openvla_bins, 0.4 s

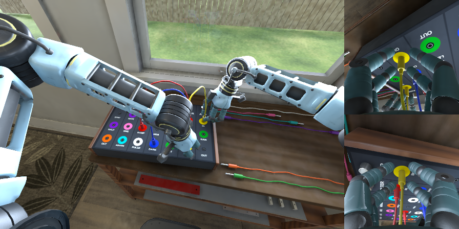R 151 6 580, -26 66 71, 9 74 -66, 21, tips 19 -19 131, 19 19 131, -19 17 131, -19 -17 131. L 42 110 488, 17 49 85, -77 -48 43, 22, tips 19 19 131, 19 -18 131, -19 -17 131, -19 17 131. Base. Camera 535, 0 -67 -75

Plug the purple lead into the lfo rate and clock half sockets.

127 118 117 128 128 128 46 128 129 128 128 127 128 128 128 128 128 129 128 127 118 117 128 128 128 48 128 128 128 128 128 128 128 130 128 128 128 128 128 128 128
